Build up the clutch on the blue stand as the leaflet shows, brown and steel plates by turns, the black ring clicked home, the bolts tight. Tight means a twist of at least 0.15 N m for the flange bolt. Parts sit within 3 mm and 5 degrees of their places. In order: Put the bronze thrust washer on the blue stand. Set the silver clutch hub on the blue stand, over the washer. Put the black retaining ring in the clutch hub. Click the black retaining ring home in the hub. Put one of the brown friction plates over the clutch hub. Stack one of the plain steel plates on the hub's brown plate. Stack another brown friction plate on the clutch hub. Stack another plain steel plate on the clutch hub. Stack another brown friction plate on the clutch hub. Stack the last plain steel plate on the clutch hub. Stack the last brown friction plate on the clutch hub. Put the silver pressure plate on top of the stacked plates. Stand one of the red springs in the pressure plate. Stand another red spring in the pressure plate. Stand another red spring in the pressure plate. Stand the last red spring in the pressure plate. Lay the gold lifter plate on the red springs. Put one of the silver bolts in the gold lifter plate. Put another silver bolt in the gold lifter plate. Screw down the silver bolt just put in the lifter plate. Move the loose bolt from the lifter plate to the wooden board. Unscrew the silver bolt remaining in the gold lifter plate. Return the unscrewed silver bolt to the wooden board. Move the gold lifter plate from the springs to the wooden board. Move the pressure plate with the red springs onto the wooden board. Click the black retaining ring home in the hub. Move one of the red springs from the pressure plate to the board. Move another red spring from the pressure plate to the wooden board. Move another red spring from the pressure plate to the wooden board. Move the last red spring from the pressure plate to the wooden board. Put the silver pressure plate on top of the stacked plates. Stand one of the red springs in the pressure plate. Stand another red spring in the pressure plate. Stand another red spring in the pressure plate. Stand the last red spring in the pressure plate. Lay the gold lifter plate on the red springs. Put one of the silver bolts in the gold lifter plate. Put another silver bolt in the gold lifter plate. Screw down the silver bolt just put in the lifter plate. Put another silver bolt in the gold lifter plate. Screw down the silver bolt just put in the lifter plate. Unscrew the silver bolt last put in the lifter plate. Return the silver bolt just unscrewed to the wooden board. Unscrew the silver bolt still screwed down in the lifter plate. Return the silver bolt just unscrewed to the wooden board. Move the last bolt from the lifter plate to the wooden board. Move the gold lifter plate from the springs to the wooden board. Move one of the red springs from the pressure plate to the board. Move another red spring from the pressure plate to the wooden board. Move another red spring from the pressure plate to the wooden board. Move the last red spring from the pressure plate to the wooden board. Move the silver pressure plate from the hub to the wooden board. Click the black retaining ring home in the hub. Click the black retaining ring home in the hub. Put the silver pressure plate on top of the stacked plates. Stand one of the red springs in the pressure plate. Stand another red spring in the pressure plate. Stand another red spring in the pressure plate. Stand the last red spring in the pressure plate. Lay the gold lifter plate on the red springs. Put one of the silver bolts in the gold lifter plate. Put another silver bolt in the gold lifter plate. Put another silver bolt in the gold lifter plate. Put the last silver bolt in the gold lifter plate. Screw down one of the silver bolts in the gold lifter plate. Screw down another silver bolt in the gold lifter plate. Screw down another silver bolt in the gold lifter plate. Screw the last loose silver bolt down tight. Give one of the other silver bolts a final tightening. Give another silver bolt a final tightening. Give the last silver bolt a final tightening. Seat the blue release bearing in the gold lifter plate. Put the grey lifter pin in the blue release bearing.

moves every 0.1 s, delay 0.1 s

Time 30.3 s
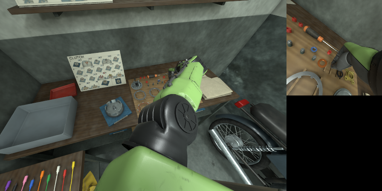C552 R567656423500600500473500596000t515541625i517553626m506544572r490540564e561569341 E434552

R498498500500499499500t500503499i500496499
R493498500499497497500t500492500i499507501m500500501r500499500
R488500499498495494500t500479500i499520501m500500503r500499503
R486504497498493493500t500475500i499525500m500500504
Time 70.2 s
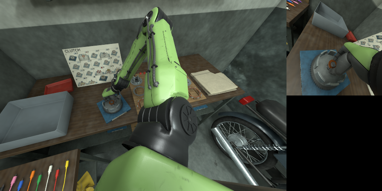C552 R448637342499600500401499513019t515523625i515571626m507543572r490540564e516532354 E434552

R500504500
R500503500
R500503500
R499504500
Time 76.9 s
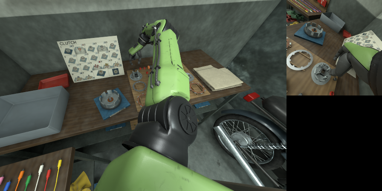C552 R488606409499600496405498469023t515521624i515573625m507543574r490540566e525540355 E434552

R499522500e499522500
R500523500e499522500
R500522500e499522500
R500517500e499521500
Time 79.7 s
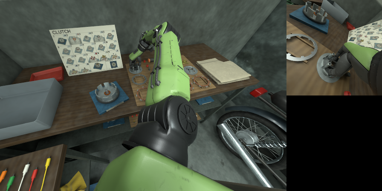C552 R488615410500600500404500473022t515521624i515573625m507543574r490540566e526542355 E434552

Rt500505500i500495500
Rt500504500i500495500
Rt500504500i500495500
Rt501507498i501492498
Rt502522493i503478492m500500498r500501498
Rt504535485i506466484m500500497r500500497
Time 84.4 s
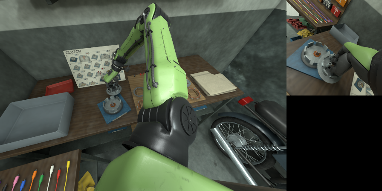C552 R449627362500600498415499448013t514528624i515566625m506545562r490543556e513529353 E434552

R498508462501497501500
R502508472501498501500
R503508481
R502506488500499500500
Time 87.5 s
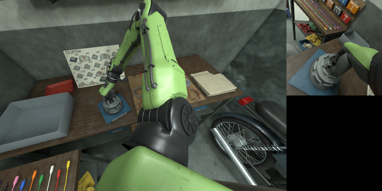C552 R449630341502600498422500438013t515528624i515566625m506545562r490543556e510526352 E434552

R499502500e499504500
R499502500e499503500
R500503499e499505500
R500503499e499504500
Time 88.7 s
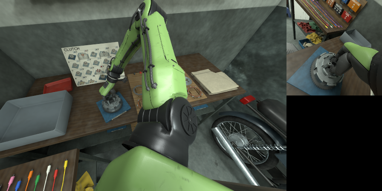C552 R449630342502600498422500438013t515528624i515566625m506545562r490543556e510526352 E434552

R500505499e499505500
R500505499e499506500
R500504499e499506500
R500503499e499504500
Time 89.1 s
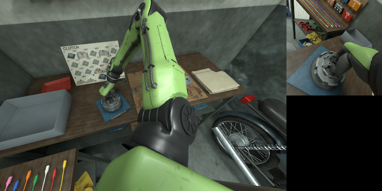C552 R449630341502600498422500438013t514528624i515566625m506545562r490543556e510526352 E434552

R500503499e499504500
R500503499e499504500
R500503500e499505500
R500503500e499504500
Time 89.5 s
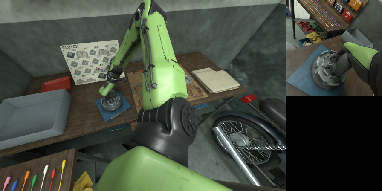C552 R449630341502600498422500438013t514528624i515566625m506545562r490543556e510526352 E434552

R500502499e499504500
R500501499e499504500
R500501499e499503500
R500501499e499502500
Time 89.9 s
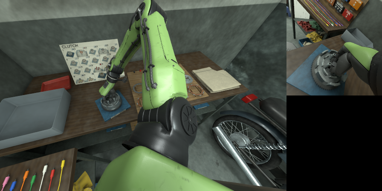C552 R449630341502600498422500438013t514528624i515566625m506545562r490543556e510526352 E434552

R500499499
hold
hold
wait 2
Rt506539483i507464483
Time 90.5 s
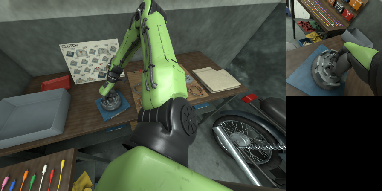C552 R449630341501600498422500438013t514527624i515566625m506545562r490543556e510526352 E434552

Rt503520494i503481494
Rt500499500i500501500
Rt500498500i500501500
R500500500t500498500i500503500
Rt500497500i500503500
Rt501493500i500507500m500499503r500499503
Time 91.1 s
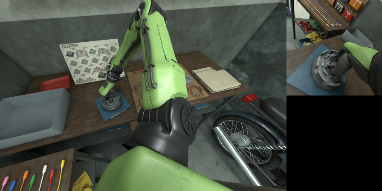C552 R449630341501600498422500438017t514524624i515569625m506545562r490543556e510526352 E434552

Rt501495500i500505500m500498507r500498506
Rt501497500i500502500m500499509r500497507
Rm500499507r500499506
Rt500501500m500500505r500500504
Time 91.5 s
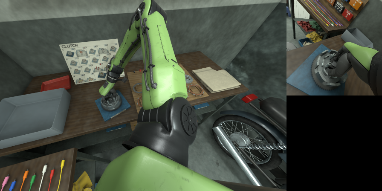C552 R449630342501600498422500438024t515519624i515574625m506543570r490540562e510526352 E434552

hold
Rr500500502
Rm500501501
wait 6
R501494500498498500500
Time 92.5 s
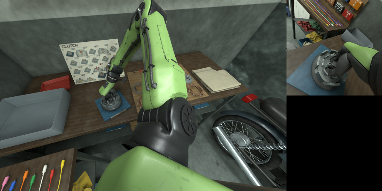C552 R449630342501600498422500438023t515520624i515573625m507544574r490541566e510526352 E434552

R500488500496496500500
R500481501494493500500
R500476502492493499500
R500476508491500498500
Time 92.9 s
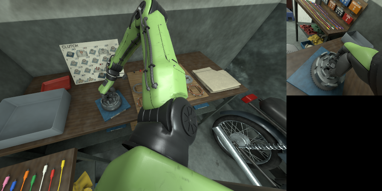C552 R449626342502600493426496433023t515520624i515573625m507544574r490541566e510525351 E434552

R500480516491508498500
R504487530492514499500
R509493543494516499500
R514499549496516498500
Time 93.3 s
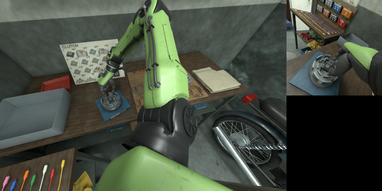C552 R449617349502598480420490441023t515520624i515573625m507544574r490541566e515526352 E434552

R518504549498516498500
R521508547499516498500
R524511545500515498500
R527513543501515497500
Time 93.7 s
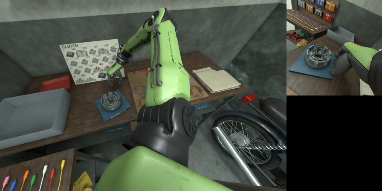C552 R457618369499597475408489463023t515520624i515573625m507544574r490541566e522533354 E434552

R529514542502516497500
R532514540503516497500
R534514537503516497500
R536512535503516497500
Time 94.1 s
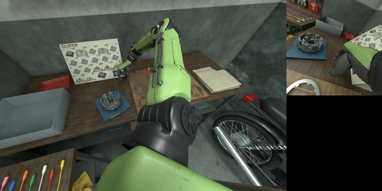C552 R470623388497597477401493485023t515520624i515573625m507544574r490541566e527540354 E434552

R538511534503517497500
R540510533502517498500
R542509531502517498500
R543508529502518498500
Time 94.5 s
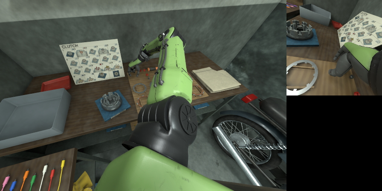C552 R486629403495598481401497510023t515520624i515573625m507544574r490541566e534547354 E434552

R544507527502518498500
R545505525502518497500
R546503524501518497500
R548501521501518497500
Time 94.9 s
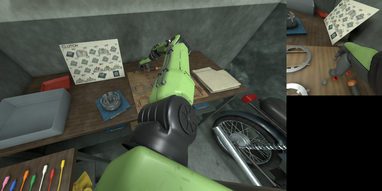C552 R506632415493599485407499536023t515520624i515573625m507544574r490541566e541553352 E434552

R549500519501517497500
R550499517501517497500
R550497515501518498500
R551496512501518498500
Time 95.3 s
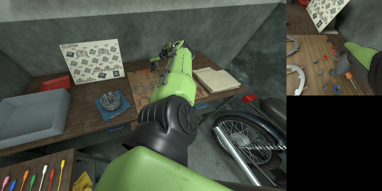C552 R527632423493599488420502560023t515520624i515573625m507544574r490541566e546557350 E434552

R552496509502517497500
R552497506502517497500
R551497504502517497500
R551500501502517497500
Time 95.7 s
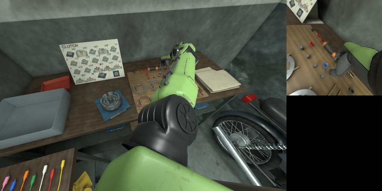C552 R550630427494599492438502579023t515520624i515573625m507544574r490541566e551561348 E434552

R550503499502518497500
R545507497502517497500
R538510496501514497500
R527509496501511497500
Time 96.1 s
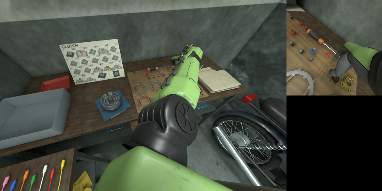C552 R571631427496600496461502592023t515520624i515573625m507544574r490541566e557565344 E434552

R518507498501507498500
R511506498501504499500
R507504499501503499500
R503501500
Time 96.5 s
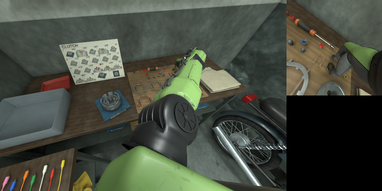C552 R580635426498600498472502596023t515520624i515573625m507544574r490541566e560567342 E434552

hold
hold
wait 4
R500505500500501500500
R500509500501502499500
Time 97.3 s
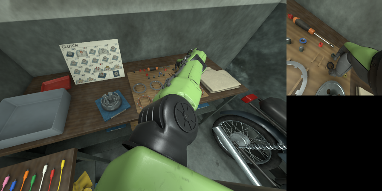C552 R581635426499600498473502596023t515520624i515573625m507544574r490541566e560567342 E434552

R500510500
R500508499501501499500
R500506499
R500504500501501500500
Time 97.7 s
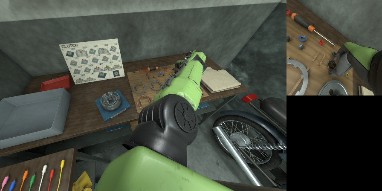C552 R581638426500600499475501597023t515520624i515573625m507544574r490541566e560567342 E434552

hold
hold
hold
Rt500505500i500495500
hold
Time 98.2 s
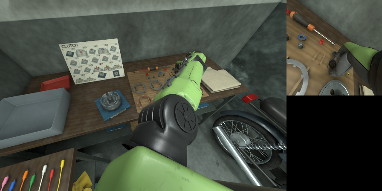C552 R581640426500600500476500597023t515520624i515573625m507544574r490541566e560568342 E434552

Ri500494500
Rt500501500i500498500
Rt500505499i501493499m500500499r500500498
Rt500508498i501491498m500500497r500500497
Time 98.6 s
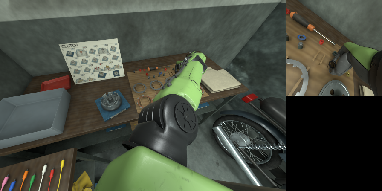C552 R581640426500600500476500597017t515524624i515569626m507544574r490541566e560568342 E434552

hold
Rt501509499i501491498m500500497r500500497
Rm500500497r500500497
Rt501507499i501493498m500500497
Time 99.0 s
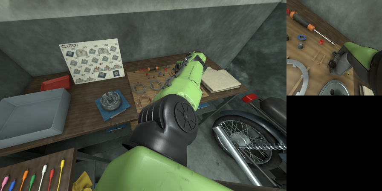C552 R581640426500600500476500597014t515526624i515567625m507544570r490541562e560568342 E434552

Rt500504499i500496499m500500497r500500497
Rm500500497r500501498
Rm500500499
Ri501496499r500501500
hold
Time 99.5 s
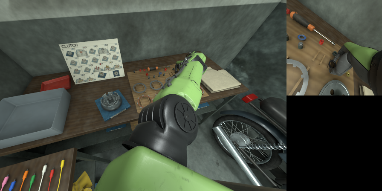C552 R581640426500600500476500597015t515525624i515567625m507544567r490541559e561568342 E434552

hold
hold
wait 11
Rt501505499m500500501r500500501
hold
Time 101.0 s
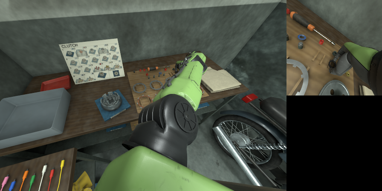C552 R581640426500600500476500597015t515525624i515567625m507544567r490542559e560568342 E434552

hold
hold
hold
R500497499e500495500
R500491499e500489500
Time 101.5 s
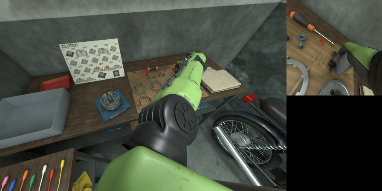C552 R581640426500600500476500597015t515526624i515567625m507544568r490542560e560568342 E434552

R499483499e500482500
R499477500e500478500
R499476500e500477500
R500481499e500480500
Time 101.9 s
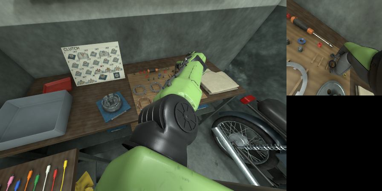C552 R581640426500600500476500597015t515526624i515567625m507544568r490542560e560568342 E434552

R500489499e500487500
hold
hold
hold
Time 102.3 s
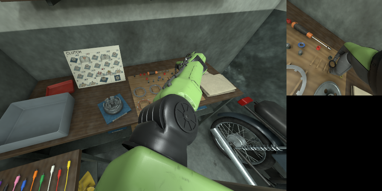C552 R581640426500600500476500597015t515526624i515567625m507544568r490542560e561568342 E434552

hold
R490498501499496500500
R479498502499491501500
R468499502499487501500
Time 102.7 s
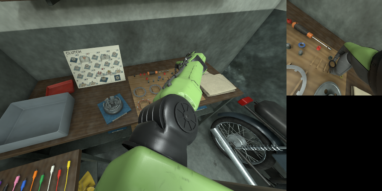C552 R579640426500600499474501597015t515526624i515567625m507544568r490542560e560568342 E434552

R460500501498484501500
R455500500498482501500
R453500498498482502500
R452500497499482502500
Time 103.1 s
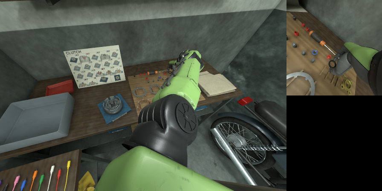C552 R563640427499600497453502588015t515526624i515567625m507544568r490542560e556565344 E434552

R452500495499481502500
R452499493499482502500
R451499491499482502500
R450499488499482502500
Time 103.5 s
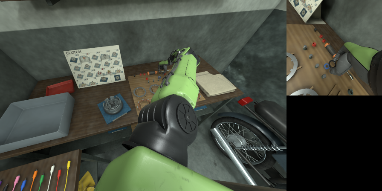C552 R542640425497600495431502572015t515526624i515567625m507544568r490542560e552562347 E434552

R450500486499482502500
R451501483500482502500
R451502480500482502500
R452503478500483502500
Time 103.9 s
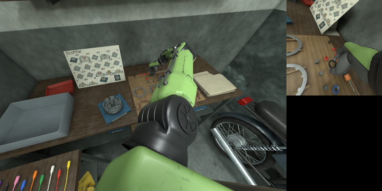C552 R521641419497600493414501551015t515526624i515567625m507544568r490542560e547558350 E434552

R453504475500484502500
R454504473500484502500
R455503471500484501500
R457501470500485501500t501506499i500495499
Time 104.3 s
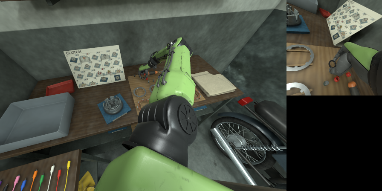C552 R500643408496600492404499527015t515526624i515567625m507544568r490542560e542554352 E434552

R457498469500485502500t501507499i500494499m500500499r500500499
R458494469500485502500i500493499m500500498r500500498
R459490468500485502500t501504499i501495499
R460486467500486502500t501505499
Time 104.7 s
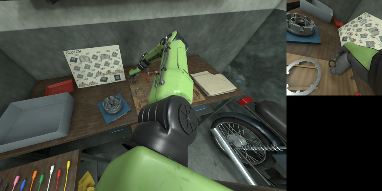C552 R481642395497600492400497505014t516526624i515568625m507544567r490542559e536549354 E434552

R461484467500486501500t500504499i501496499m500500501r500500501
R463482466500485501500
R465482464499485501500
R467482462500485501500m500500501
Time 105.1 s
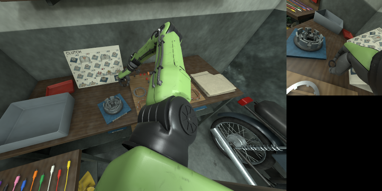C552 R464636381497600492402496483015t516526624i515568625m507544567r490542559e527541355 E434552

R470482460500485501500
R474484456501485501500
R479489453502485500500
R486497455503487500500
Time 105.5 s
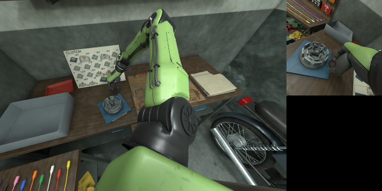C552 R451628363498600492408495461015t516526624i515568625m507544567r490542560e518532354 E434552

R493503459504488500500
R499506468504491500500
R502507478503494500500t499504499r500500501
R502506487502497500500
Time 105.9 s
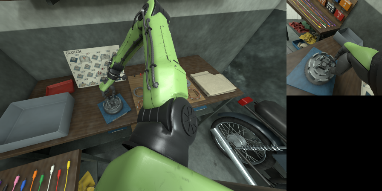C552 R447629347500600498416499445015t516526624i515568625m507544567r490542560e512527352 E434552

R502504493501498500500
R501502496
hold
hold
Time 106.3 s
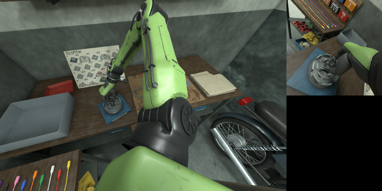C552 R448631343500600500418500442015t515526624i515568625m507544567r490542560e511527352 E434552

hold
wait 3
R500500500499501500500
hold
R500500501499501500500
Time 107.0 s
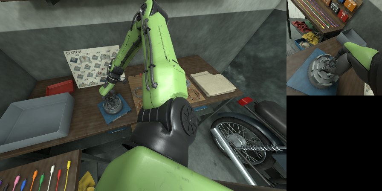C552 R448631343500600499418500443015t515526624i515568625m507544567r490542560e511527352 E434552

hold
hold
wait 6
R499500499
hold
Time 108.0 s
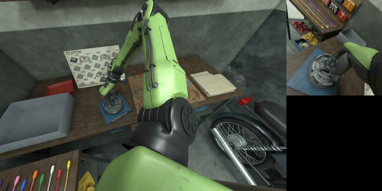C552 R448631343500600499418499443015t515526624i515568625m507544567r490542560e511527352 E434552

R500500499
hold
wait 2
Rt501504499
hold
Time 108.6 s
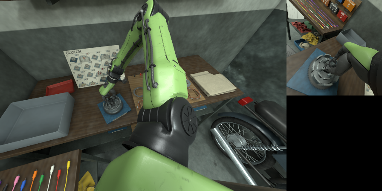C552 R448631342500600498418499443015t515526624i515568625m507544567r490542560e511527352 E434552

hold
R500501500
hold
R500502499
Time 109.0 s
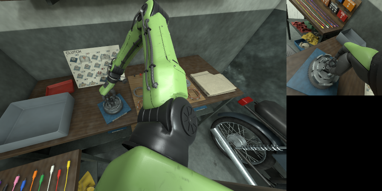C552 R448631343500600499418499443015t516526624i515568625m507544567r490542560e511527352 E434552

R499503499
R499503500
R500502500
R500503500e500503500
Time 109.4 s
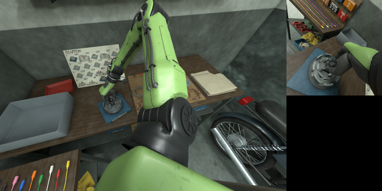C552 R448631342500600499418499443015t516526624i515568625m507544567r490542560e511527352 E434552

R500505500e500505500
R499505500e500504500
R499504500e500504500
R500504500e500504500
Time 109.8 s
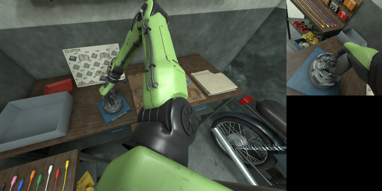C552 R448631342500600499418499443015t516526624i515568625m507544567r490542560e511526352 E434552

R500505500e500504500
R500505499e500505500
R500505499e500505500
R500505500e500504500
